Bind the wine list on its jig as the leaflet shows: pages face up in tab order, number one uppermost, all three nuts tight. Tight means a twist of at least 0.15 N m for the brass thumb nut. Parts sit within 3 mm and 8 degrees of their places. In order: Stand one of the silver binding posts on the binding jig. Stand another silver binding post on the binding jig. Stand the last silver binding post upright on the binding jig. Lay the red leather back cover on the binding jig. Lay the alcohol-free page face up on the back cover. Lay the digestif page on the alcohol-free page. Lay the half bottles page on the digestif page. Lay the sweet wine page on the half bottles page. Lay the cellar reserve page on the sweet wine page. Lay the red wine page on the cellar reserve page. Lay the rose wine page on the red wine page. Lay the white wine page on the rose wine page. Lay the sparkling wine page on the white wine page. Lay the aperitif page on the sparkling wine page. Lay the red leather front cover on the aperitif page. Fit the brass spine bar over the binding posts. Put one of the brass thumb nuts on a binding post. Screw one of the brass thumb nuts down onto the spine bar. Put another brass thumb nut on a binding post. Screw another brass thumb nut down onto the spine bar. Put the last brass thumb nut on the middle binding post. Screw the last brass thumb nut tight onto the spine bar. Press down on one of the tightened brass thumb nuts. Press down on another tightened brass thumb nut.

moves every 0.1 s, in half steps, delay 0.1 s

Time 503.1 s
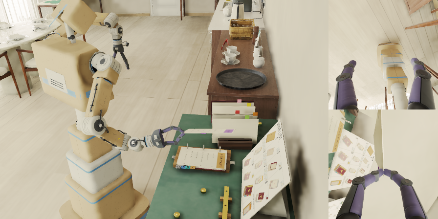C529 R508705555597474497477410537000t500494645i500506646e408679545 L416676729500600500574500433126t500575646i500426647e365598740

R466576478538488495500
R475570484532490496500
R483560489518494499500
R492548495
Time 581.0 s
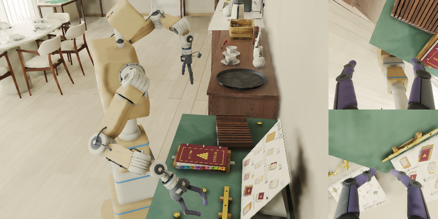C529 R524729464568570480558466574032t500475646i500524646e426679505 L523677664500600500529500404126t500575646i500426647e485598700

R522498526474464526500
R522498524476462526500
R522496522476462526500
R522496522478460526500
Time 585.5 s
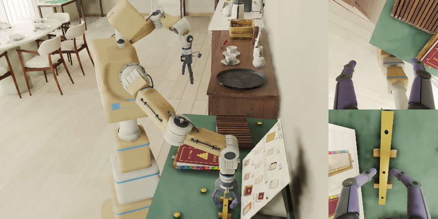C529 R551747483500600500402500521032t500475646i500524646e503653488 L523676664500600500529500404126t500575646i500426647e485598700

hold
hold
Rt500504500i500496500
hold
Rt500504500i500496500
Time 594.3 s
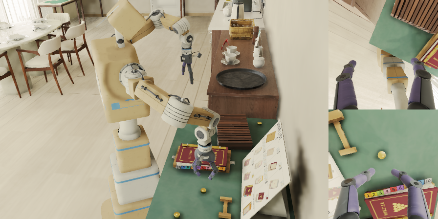C529 R532734513500600500409500542038t500472646i500527646e502632482 L523676664500600500529500404126t500575646i500426647e485598700

R497520484500484498500
R498504496
hold
hold
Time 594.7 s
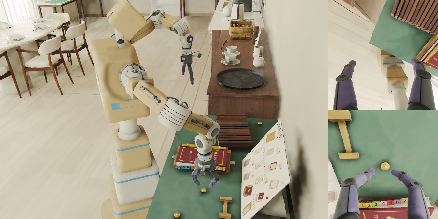C529 R532739508500600500404500529038t500472646i500527646e500633481 L523677664500600500529500404126t500575646i500426647e485598700

R492516505
R488536505498502500500
R490542503
R494536502
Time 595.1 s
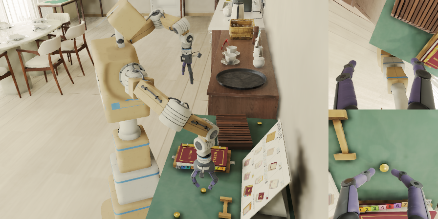C529 R531744508500600500404500530038t500472646i500527646e502634482 L523676664500600500529500404126t500575646i500426647e485598700

R496522502
hold
hold
hold
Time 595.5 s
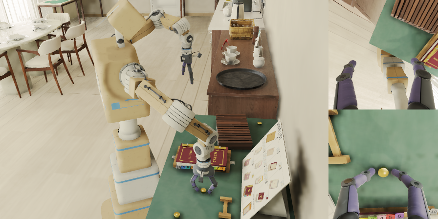C529 R530749508500600499405500530038t500472646i500527646e504636484 L523676664500600500529500404126t500575646i500426647e485598700

R498498502t500505500i500496500
R498498504
Rt500505500
Rt500505500i500496500
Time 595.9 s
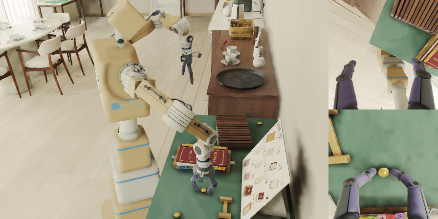C529 R530749508500600499405500530032t500476646i500524646e504636484 L523677664500600500529500404126t500575646i500426647e485598700

Rt500505500i500496500
Rt500505500i500496501
Rt500505500i500496500
Rt500505500i500496500
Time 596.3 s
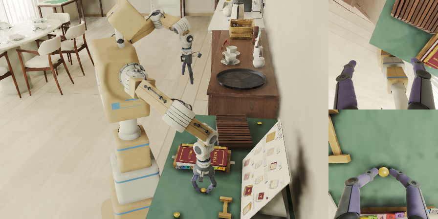C529 R530749508500600499405500530023t500481646i500520646e504636484 L523676664500600500529500404126t500575646i500426647e485598700

Rt500501500i500499500
Rt500504498i500493498
Rt500508497i500487496
Rt500511496i500483494
hold
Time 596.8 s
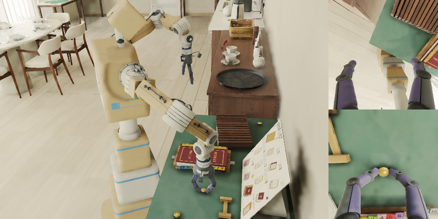C529 R530749508500600500405500530020t500482646i500519646e504636484 L523677664500600500529500404126t500575646i500426647e485598700

R498496502t500511496
R496486502
R496472502500498500500
R500454506500492500500
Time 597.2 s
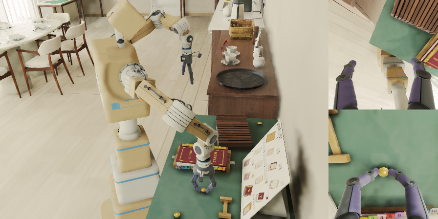C529 R530748508500600500405500530019t500483646i500518646e504636484 L523677664500600500529500404126t500575646i500426647e485598700

R503440516500482500500
R513442539500454500500
R522450561500426500500
R527458572498412502500
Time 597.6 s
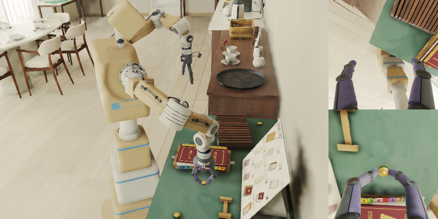C529 R532738512501600500401501513019t500483646i500518646e502633482 L523676664500600500529500404126t500575646i500426647e485598700

R527462574498410502500
R530464576500410500500
R528468576500410500500
R528472578500408500500
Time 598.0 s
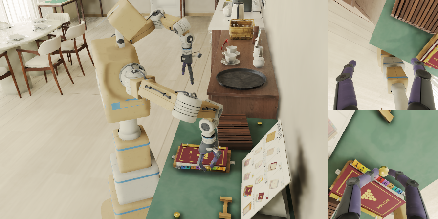C529 R539730528500600500414500449019t500483646i500518646e513631491 L523677664500600500529500404126t500575646i500426647e485598700

R528476578500408500500
R530482576500410500500
R530488576502410500500
R528492578502410500500e544488575
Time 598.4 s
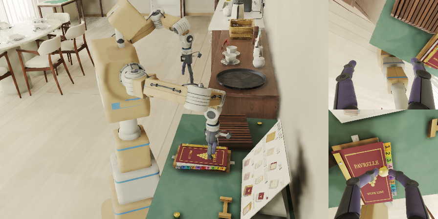C529 R545725544500600499464500407019t500483646i500518646e523628504 L523676664500600500529500404126t500575646i500426647e485598700

R528496580500408500500
R530500578500410500500
R528506576500414500500
R520516557502436498500
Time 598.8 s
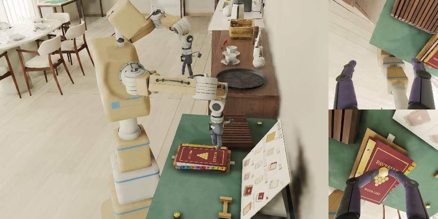C529 R552725560499600500530500405019t500483646i500518646e532626520 L523677664500600500529500404126t500575646i500426647e485597700

R510526533502462498500
R503520514500482498500
hold
hold
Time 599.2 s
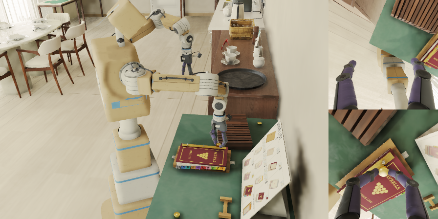C529 R556730569500600500560500420019t500483646i500518646e534629530 L523677664500600500529500404126t500575646i500426647e485597700

hold
R507500508502488500500
R515504515502476500500
R513508513500482500500
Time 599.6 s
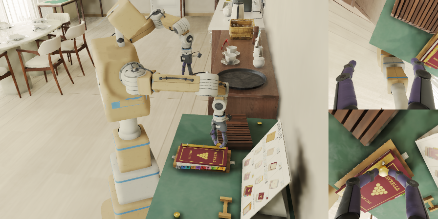C529 R556730569500600500563500422019t500483646i500518646e534629531 L523676664500600500529500404126t500575646i500426647e485597700

R505510508
R498510502
R496508500
hold
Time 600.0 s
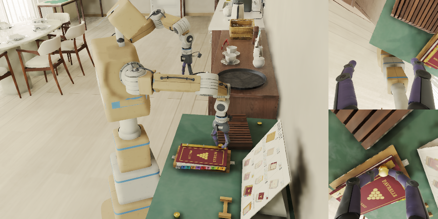C529 R559733571500600500569500427019t500483646i500518646e535631534 L523677664500600500529500404126t500575646i500426647e485597700

hold
R498498500500546500500
R498498500500592500500
R496498498500610500500
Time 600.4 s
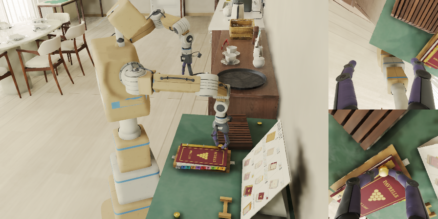C529 R559734571500600500559500419019t500483646i500518646e534632534 L523676664500600500529500404126t500575646i500426647e485597700

R496500498500612500500
R496498500500612500500
R496498500500614500500
R498498500500614500500
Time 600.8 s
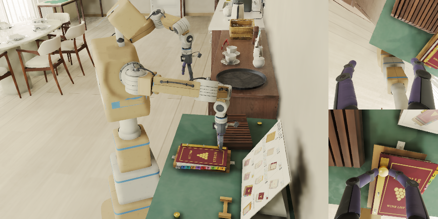C529 R558734571500600501482501402019t500483646i500518646e534636531 L523677664500600500529500404126t500575646i500426647e485597700

R498498500500610502500
R496498500500612502500
R496498500498614500500e500512506
R496498498498612500500
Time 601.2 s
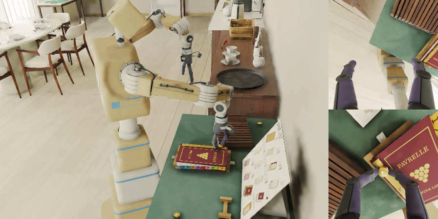C529 R559734571500600501414500448019t500483646i500518646e533641530 L523676664500600500529500404126t500575646i500426647e485597700

R496498500500610500500
R496498500500614500500e498508504
R496498500500614502500e503496510
R496498500500614502500
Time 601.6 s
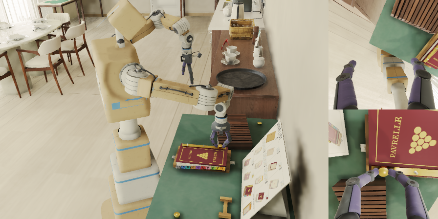C529 R559734571500600500404500528019t500483646i500518646e533643530 L523676664500600500529500404126t500575646i500426647e485598700

R496498500500614500500e500502506
R496498500500612500500
R496498500500614500500e503498508
R496498500500614500500
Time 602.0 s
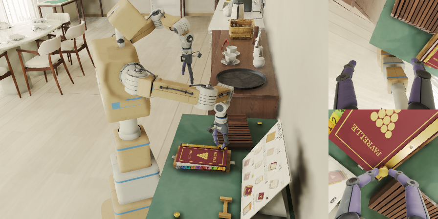C529 R559734571500600500456500590019t500483646i500518646e532643530 L523676664500600500529500404126t500575646i500426647e485598700

R496498502500612500500e500502506
R496498500500612500500e500500506
R496498500500612500500e503496508
R496498502500612500500
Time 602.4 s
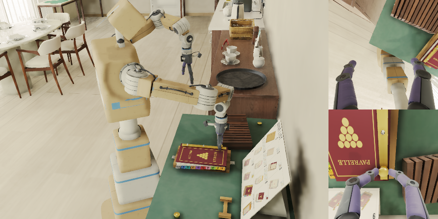C529 R559734571500600500537500593019t500483646i500518646e533643530 L523676664500600500529500404126t500575646i500426647e485598700

R496496502502614500500e502502506
R496498500502616500500
R498498500500608500500e500506506
R498498500500568500500
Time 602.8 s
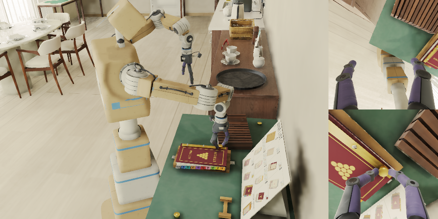C529 R558734571500600501593500536019t500483646i500518646e532643529 L523676664500600500529500404126t500575646i500426647e485598700

R498496500500524500500
hold
hold
Rt500506498i500492497
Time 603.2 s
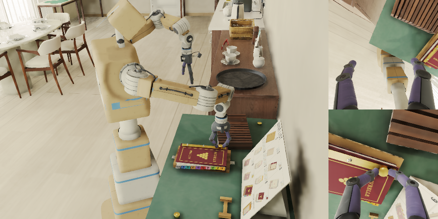C529 R558734571500600501600500506019t500483646i500518646e532643530 L523676664500600500529500404126t500575646i500426647e485598700

R496494502500492500500t500501500i500499500
R496494502500454500500t500498500i500502500
R498496500500412500500t500496500i500504500
R498496500500392498500
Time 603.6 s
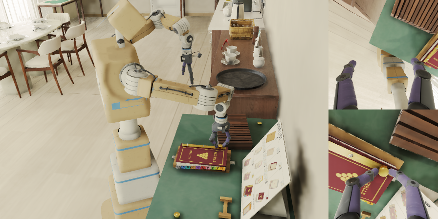C529 R558734571500600500596500529023t500481646i500520646e532643530 L523676664500600500529500404126t500575646i500426647e485598700

R496496502500388498500e505480510
R496496500500386500500t500498500
R498496500500388500500
R498496500500388500500
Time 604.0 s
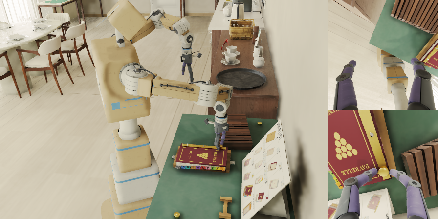C529 R558734571500600501544500590029t500478646i500523646e533639530 L523676664500600500529500404126t500575646i500426647e485598700

R496496502500386500500e505476516
R496496502500388500500
R496496500500388498500
R496496500500388498500
